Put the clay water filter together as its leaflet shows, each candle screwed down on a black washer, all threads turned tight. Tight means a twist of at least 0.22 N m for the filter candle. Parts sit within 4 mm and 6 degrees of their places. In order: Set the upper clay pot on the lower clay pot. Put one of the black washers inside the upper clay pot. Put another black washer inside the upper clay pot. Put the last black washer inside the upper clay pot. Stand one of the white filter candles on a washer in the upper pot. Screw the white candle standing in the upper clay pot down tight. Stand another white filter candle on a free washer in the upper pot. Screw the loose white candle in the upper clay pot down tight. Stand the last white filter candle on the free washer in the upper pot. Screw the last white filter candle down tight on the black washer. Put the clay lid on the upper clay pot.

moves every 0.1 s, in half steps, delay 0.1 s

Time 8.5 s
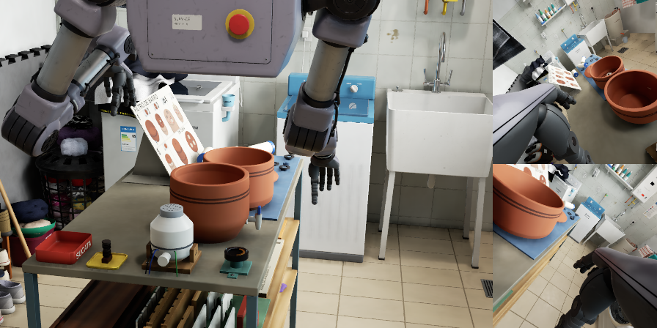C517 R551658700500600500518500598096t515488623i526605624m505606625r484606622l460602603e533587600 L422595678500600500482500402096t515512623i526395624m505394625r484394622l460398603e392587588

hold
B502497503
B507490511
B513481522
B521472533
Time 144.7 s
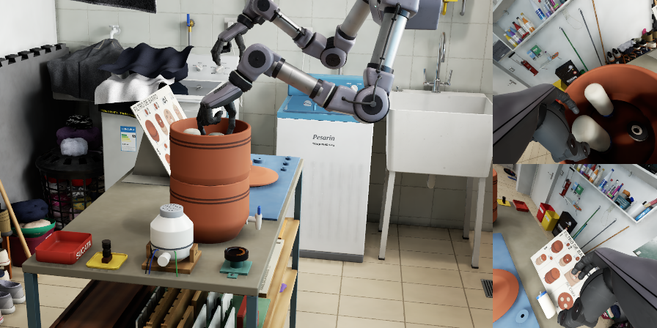C517 R486593863500600500404500470066t515506625i524587626m505587626r489540566l473538559e579584865 L482612688499600502597500526034t515487624i523420625m505457573r489460565l473463559e579596701

L503500502497384498500
L505504504497384498500
L503506505497390498500
L501510506497410498500
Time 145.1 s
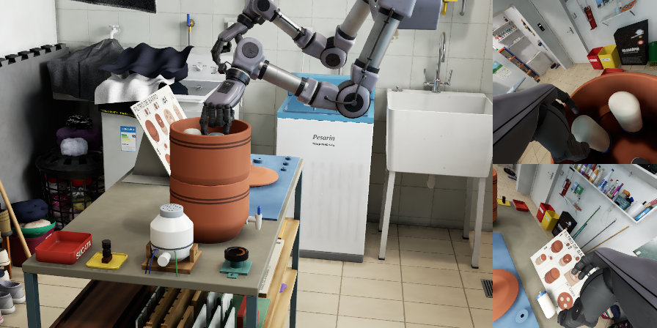C517 R486593863500600500404500470066t515506625i524587626m505587626r489540566l473538559e579584865 L482613688499600501553499584034t515487624i523420625m505457574r489460566l473462559e572594717

L500514503498432499500t500498500i500502500
L502512501500464497500t500495500i499505500
L502508501
Lt500501500i499505500
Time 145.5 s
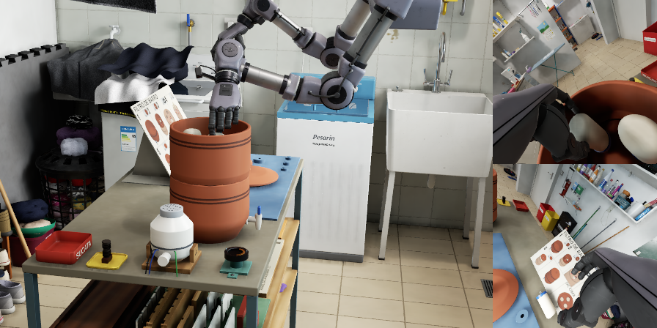C517 R486593863500600500404500470066t515506625i524587626m505587626r489540566l473538559e579584865 L483615688500600500506500600031t515486624i523422626m505457574r489460566l473462559e562590721

L500504500500504500500t501498500i500502500
L500504500500524500500t501491499i500508499m500500499r500500499l500500499
L500502500500548500500t501484498i499514497m500500497r500500497l500500497
L500502497500578500500t501483497i499517496
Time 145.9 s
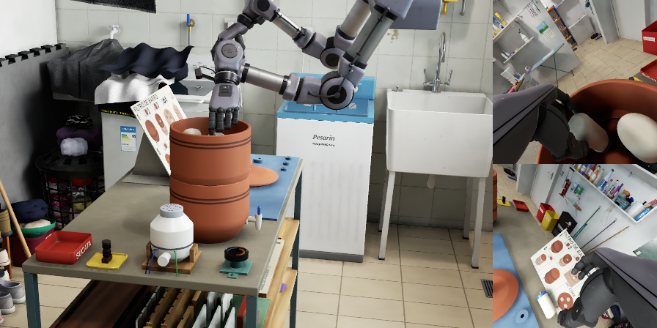C517 R486593863500600500405500470066t515506625i524587626m505587626r489540566l473538559e579584865 L482616688500600500517500598028t515484624i523425626m505457573r489460565l473462559e566591721

L498502496500600500500t501482497i499519496m500500497r500500497l500500498
L500502497500614500500m500500497r500500497l500500498
L497502498500616500500m500500497l500500498
L497502498502614501500m500500497r500500497l500500498
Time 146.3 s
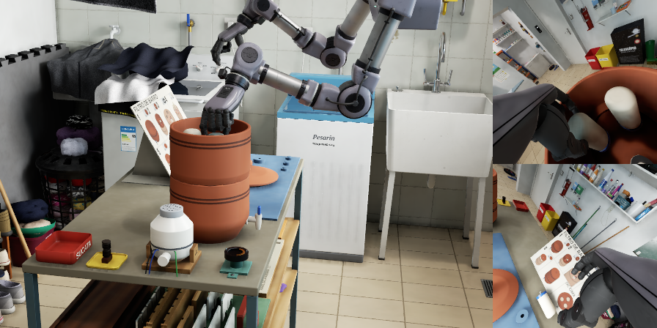C517 R486593863500600500405500470066t515506625i524587626m505587626r489540566l473538559e579584865 L482616688501600500572499569027t515483624i523426625m505457569r489460561l473462556e576595713

L498500499502614501500
L497500500502616501500i499517496m500500497r500499497l500499498
L497502500502616501500
L497502500502616501500
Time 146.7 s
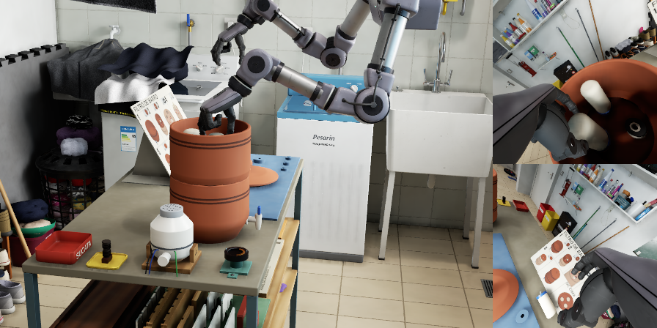C517 R486593863500600500405500470066t515506625i524587626m505587626r489540566l473538559e579584865 L481616688500600499598499482027t514484624i523426626m505457565r488459558l473462553e581591683

L499502502503612500500m500499498r500499499l500499498
L499500502501612498500
L499500502503612500500
L499500502503592500500m500499499r500499499l500499500
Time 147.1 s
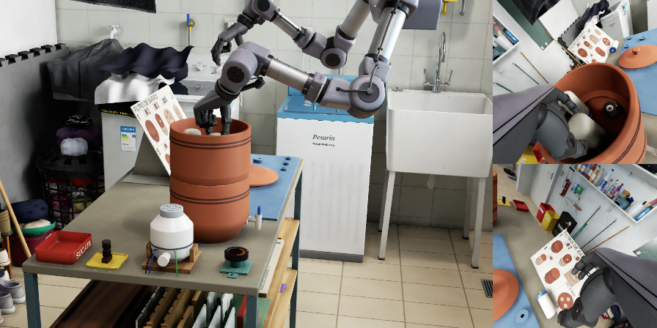C517 R486593863500600500404500470066t515506625i524587626m505587626r489540566l473538559e579584865 L481616689500600499553499415028t514484624i523426625m505456563r488458556l472461551e568582674

L499500502503568500500
L499500502500536500500
L499500502500512500500
hold
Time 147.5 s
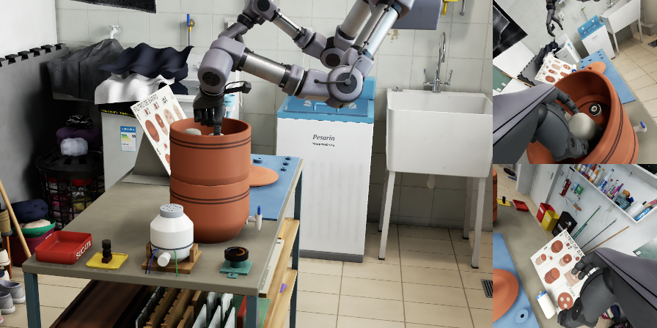C517 R486593863500600500405500470066t515506625i524587626m505587626r489540566l473538559e579584865 L481616689500600500515500401028t515484624i523426626m505455562r488457555l472460551e559579677

hold
Lt501491499i499509499
L500496500500498500500t500501500i500501500
L498490499500478500500i500499500
L500484497500452500500
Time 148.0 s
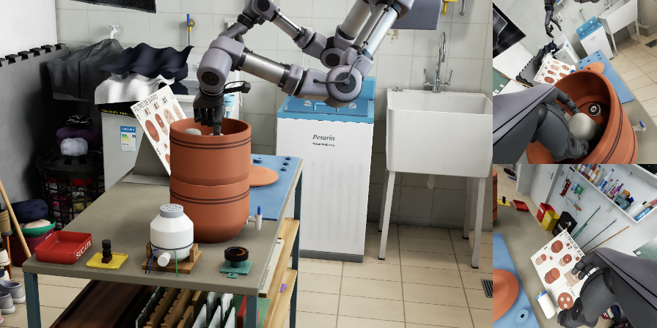C517 R486593863500600500404500470066t515506625i524587626m505587626r489540566l473538559e579584865 L481616689500600500517500401031t514486625i523425626m505455562r488457555l472460551e561580676

L501486496500422500500t501500500i500499500
L502492497500398500500t500501500i500499500
L504498498500390500500t500503500i500496500m500501505r500502505l500502504
L503500500500388500500t500502500m500502507r500501505l501502505
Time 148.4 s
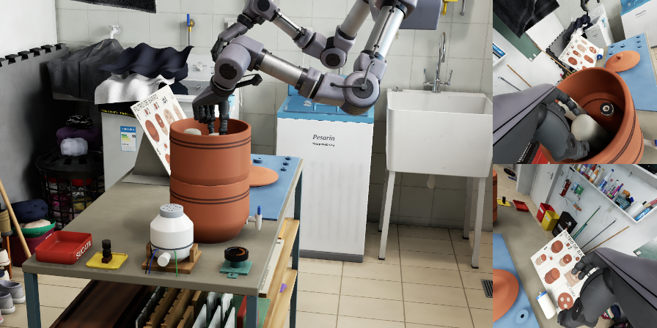C517 R486593863500600500405500470066t515506625i524587626m505587626r489540566l473538559e579584865 L481613688500600500571499430032t515486624i523424626m505455563r488458556l472460551e576586674

L501500498500388500500i500497500m500502507r500500506l501502506
L504500498499386502500m500500506r500501506l500501504
L504500498499384502500m500500505l500500503
L504502501498386499500r500501503
